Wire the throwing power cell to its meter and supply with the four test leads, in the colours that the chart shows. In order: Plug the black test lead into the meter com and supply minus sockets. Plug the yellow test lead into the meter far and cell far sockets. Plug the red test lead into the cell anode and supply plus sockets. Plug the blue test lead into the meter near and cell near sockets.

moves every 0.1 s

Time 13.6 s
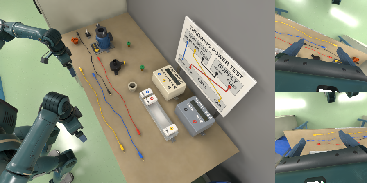C559 R436682317500600500437500578110e407640249 L404699407501600500437500578110e334656433

hold
R500498500 L500498500
R500492500e500492500 L500492500e500492500
R500485500e500484500 L500485500e500484500
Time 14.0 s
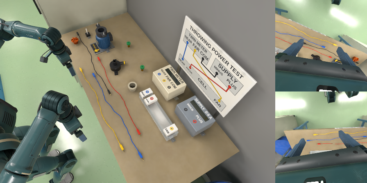C559 R436680317500600500437500578110e407639249 L404696407501600500437500578110e334655433

R500479500e500479500 L500479500e500479500
R500474500e499477501 L500474500e500477499
R500474500e499477501 L500473500e500477499
R500477500e500479500 L500477500e500478500
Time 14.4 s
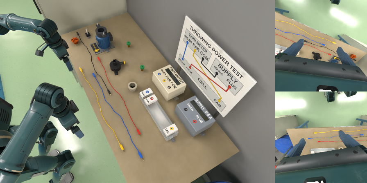C559 R436669317500600500437500578110e406630249 L404685407501600500437500578110e334645432

R500480500e500480500 L500481500e500480500
R500481500e500480500 L500481500e500480500
R500480500e500480500 L500480500e500480500
R500479500e500479500 L500479500e500479500
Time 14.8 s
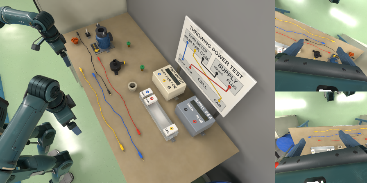C559 R436660317500600500437500578110e406621249 L404677407501600500437500578110e334637432

R500480500e500480500 L500480500e500480500
R500482500e500480500 L500481500e500481500
R500484500e501482499 L500484500e500482501
R500489500e502485498 L500490500e500485502
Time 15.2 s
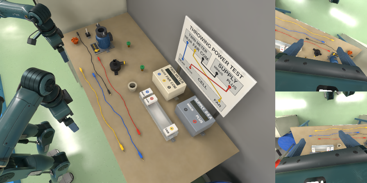C559 R436653317500600500437500578110e407612249 L404669407501600500437500578110e334628432

hold
L500500500
hold
hold
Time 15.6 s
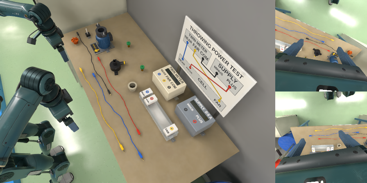C559 R436653317500600500437500578110e407611249 L404669407501600500437500578110e334626433

hold
B502501499
B509504496
B520508491
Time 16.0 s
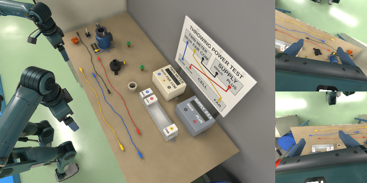C559 R436652318500600501438500578110e407611250 L405669408501600501438500578110e335626434

B533513485
B544517480
B551520477
B557522475
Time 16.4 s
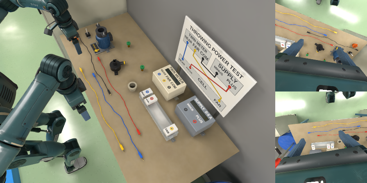C559 R446653329500600500443500582110e412611261 L421669421501600500443500582110e350626449

B559523473
B560523472
B557522474
B551520477
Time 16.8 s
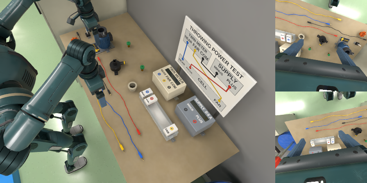C559 R460653342500600500449500586110e421611277 L442669436500600500449500586110e374626469

B543517480
B533513485
B522509490
B510504495
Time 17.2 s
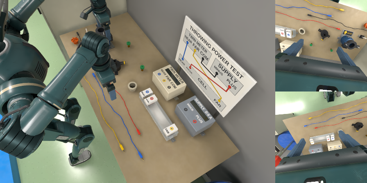C559 R468653348500600500453500588110e426611286 L454669443500600500453500588110e389626480

hold
hold
hold
hold
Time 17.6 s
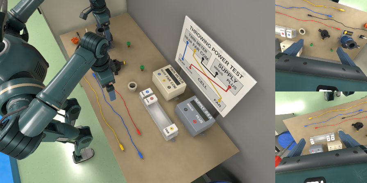C559 R467653348500600500453500588110e426611286 L453669442501600500453500588110e389626480

hold
hold
hold
hold
hold
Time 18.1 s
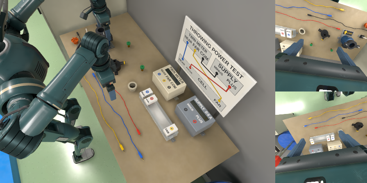C559 R468653348500600500453500588110e426611286 L453669442501600500453500588110e389626480

Le498494498
Le495486495
Le494482493
Le494482492
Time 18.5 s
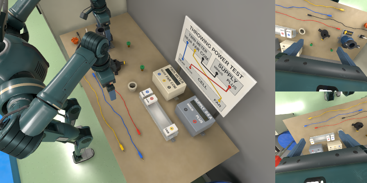C559 R467653348500600500453500588110e426611286 L453669442500600500453500588110e388622479

Le494484492
Re495494502
Re490488504
R500501499500500500460e490489504 L500500501500500500460
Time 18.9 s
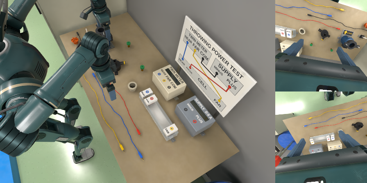C559 R467653348500600500453500588110e424608287 L453669442500600500453500588110e386617477

R504511495503504502460e496502496 L503504509497496499460
R509523489507508505460e504517486 L507509518494491497460
R514537484512513508460e508533475 L510514527491486495460
R516545482516516508460 L511517532488483494460
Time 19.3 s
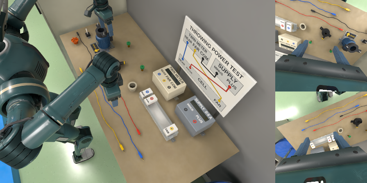C559 R472665343492599514467484593074e425615281 L456673451507599490440512579078e384621483

R515546485517518507460 L510516534487482493460
R514544489518518505460e498556470 L510514534487482492460
R513539495517517503461e495551476 L509512531489484493460
R512533500516516502500e490531484 L507510527490486493466
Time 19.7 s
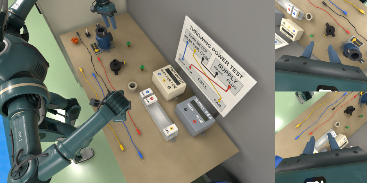C559 R478682339492591542493458590038e425638269 L460679464521595476425531559042e376629494

R513531503516516502500e487512490 L507508526490486492500
R514531505517517502500e487503493 L506508528489484492500
R515530508518519502500e490501495 L507507529489483491500
R517529511518520501500 L507506530489483491500
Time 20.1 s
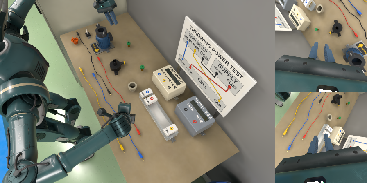C559 R484695342504577564517436575021e420642265 L463682477539586468420549533021e368635502

R518526515517520501500 L506505530489484491500
R519523518517520501500 L505504530489483490500
R520520520517520502500 L504503530489483490500
R520517521517520502500 L503502530489483490500
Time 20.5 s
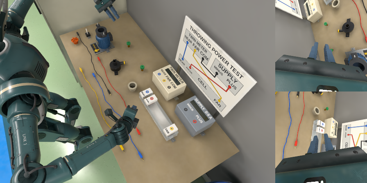C559 R492705351523559578537421549021e422646265 L465684490559574467423564504021e359642507

R520515524517521503500 L503501531489482490500e478509508
R521512526517521504500 L502500531490481490500
R519509524515519504500 L500499529491483490500
R515506521512516504500 L499500526492485492500
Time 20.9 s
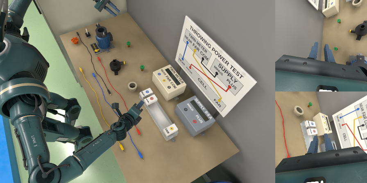C559 R500710361543542580552416516021e427656267 L466684503577559475436573475021e350646511

R512504518510514504500 L498499522492487493500
R512503516510513504500 L498499519493489494500
R510502514508510503500e511512507 L498500516495491495500e494503500
R508501512506508503500e511505507 L498500514496492496500e492502501
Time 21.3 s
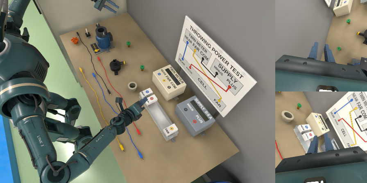C559 R505711367554535576557418497021e431663269 L465684510584551482447574459021e345648512

R507500513506508503500 L498499513496492496500
R506501512505508503500 L498500513496492496500
R505503510505507503500 L498501513496492496500
R508500515507510504500 L496500517494490495500
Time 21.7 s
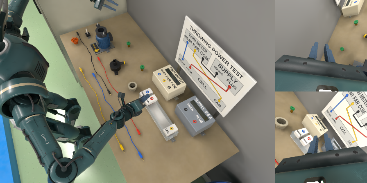C559 R507711372561531573560422483021e436666273 L464683516589544490458574448021e341649512

R511501522511515507500 L492500527491484493500
R511500528513518509500 L489502535489479492500
R509500528513519510500 L487503536488478491500
R506499527512518511500 L485503534488479491500e501469494
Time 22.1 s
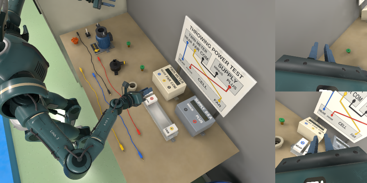C559 R512711384575529560562436454021e444673282 L459684530594533511485567427021e337645512

R504499524511517510500e521513528 L483503533489479492500e499477495
R502499522509516509500 L481506532489479493500e494492498
R499499522509517510500 L479511532488478494500e492504501
R496499522509517510500 L477512531488478494500e491508502
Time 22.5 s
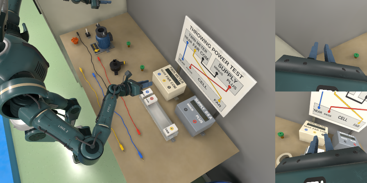C559 R512711394583533545556454431021e453678294 L451687544590527535516553417021e335640511

R493499520509518510500 L475514529487477495500e490509502
R491500518508518509500 L472517526487477495500e490510502
R489500516507518508500 L471519523487478495500e489513502
R488501514507518508500 L470520521486478495500e488516502
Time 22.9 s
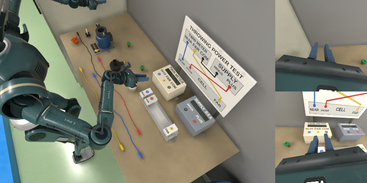C559 R507711401588540526540470414021e458685309 L439695554577529557547534419021e331645512

R485501513506518507500 L469522518486477496500e489518502
R484502510505518506500 L468523515486477497500e489515501
R482504508505518506500 L467526511486477497500e492517501
R481505507505518505500 L467527508486477497500e492517501
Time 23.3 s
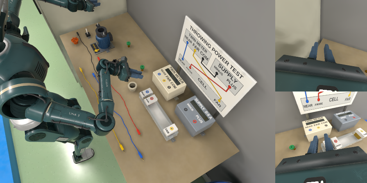C559 R500712405588548507518480404021e460690325 L425705560556540573574515434021e326652512

R479506506505519504500 L466528505486478497500e494514500
R479507504505518504500 L467527502487479497500e495511500
R483508502503514503500 L475521500491483498500e497511501
R487506501502511502500 L482515499493487499500e499505500
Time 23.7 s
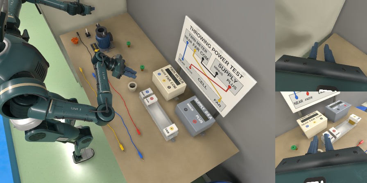C559 R492715407585552489496486401021e458695338 L412715561537551578590503456021e323658512

R487506504503509502500e503491517 L484514497493489500500
R486507504503509502500e518456519 L483515497493489499500
R484510500503513502500e522432526 L479519495492486499500
R481513495503517502500e512440532 L475522493491483499500
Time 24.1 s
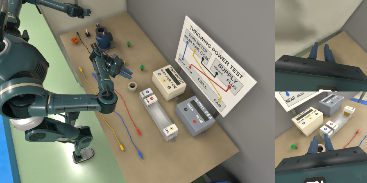C559 R485719408581554477479490403021e463680347 L404723559522560577597497474021e323659512

R476517496504520503500e501461535 L472525489489480499500
R470522497505522504500e494476537 L469527486488478500500
R466526498506524504500e490490535 L469528483489477500500
R463529498506525504500e489501528 L469528481490477500500
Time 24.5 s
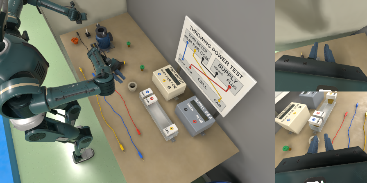C559 R472729406567560457449495414021e461669362 L391735553499572570600494508021e325660512

R461532498507526504500e488507525 L470526479490477500500
R461532498507526504500e488507523 L474523478491478500500
R463530499506524504500e488505521 L478520479492481501500
R467526500505521503500e489503518 L481517482494484501500
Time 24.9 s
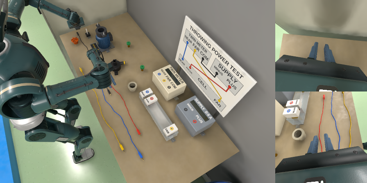C559 R456742405545568442422499438021e456671373 L380744544479580557593497537021e327662512

R473520501504517502500e491501514 L485513486495487501500
R480515501504513501500e494499510 L490509490497491501500
R488509501503508501500e497498505 L494505494498494501500
R495504500e499499502
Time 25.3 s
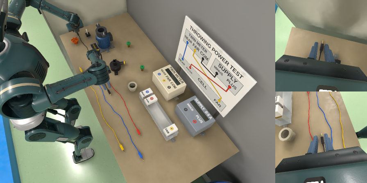C559 R449747406535571438413500451021e453671377 L376748540472582550587500549021e328663512

R499501500500501500500
hold
hold
R502505500 L503504502500501500500
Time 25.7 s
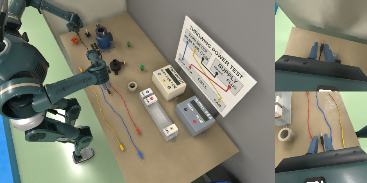C559 R449747406534571438412500452021e452671378 L376748540472582550587500549021e328663513

R503510499 L505509503500502500500
R502514499500500501500 L504513503500502500500
R501515500 L502515502500502500500
R500515501 L501514500
